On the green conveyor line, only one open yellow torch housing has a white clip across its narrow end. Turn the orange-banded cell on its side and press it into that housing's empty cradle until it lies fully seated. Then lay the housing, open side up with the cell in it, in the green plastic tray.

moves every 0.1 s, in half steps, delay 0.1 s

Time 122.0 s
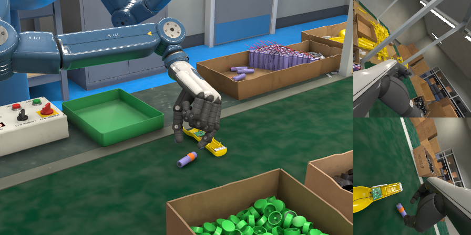C526 R514645520477589460586499448023t521535676i521598678m509561605r486557594l470556584e396584515 L560555641514501401402490486136t521515675i530352677m506351678r482350673l460353646e451622750

R497504497490518506500
R499502498492514506500
R500500500495510504500
hold
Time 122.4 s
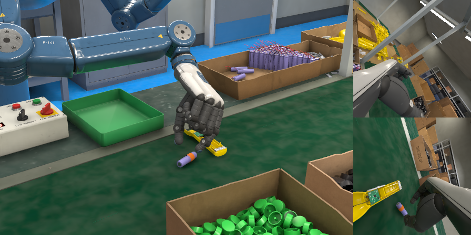C526 R513646519468585459579500439023t521535676i521598678m509561605r486557594l470556584e402588519 L560555641514501401402490486136t521515675i530352677m506351678r482350673l460353646e451622750

hold
R497496503498500501500
hold
R500498503
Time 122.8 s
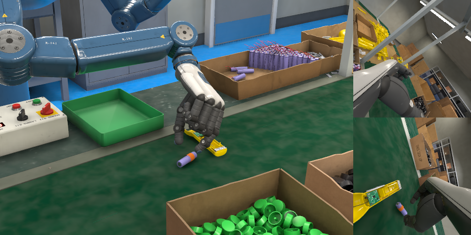C526 R513646519467585459578500438023t521535676i521598678m509561605r486557594l470556584e404589520 L560555641514501401402490486136t521515675i530352677m506351678r482350673l460353646e451622750

hold
hold
hold
R497512500t500502500i500498500
R497528500t500505500i500496500
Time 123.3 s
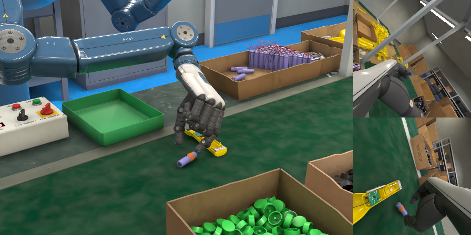C526 R513646519467585458578500438023t521535676i521598678m509561605r486557594l470556584e404589520 L560555641514501401402490486136t521515675i530352677m506351678r482350673l460353646e451622750

R498538501i500496500
R498532501t500504500i500495500e502506506
R497524503t500504500i500495500
R497516500500500497500i500495500
